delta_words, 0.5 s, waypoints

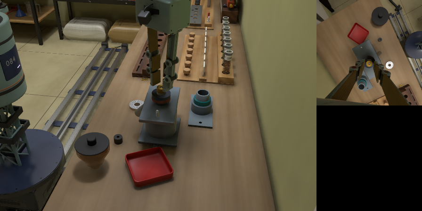R 15 445 769, 0 100 1, -71 0 70, 36. Camera 637, 1 57 82, 100 -1 0

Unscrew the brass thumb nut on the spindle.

R down 11 cw 27
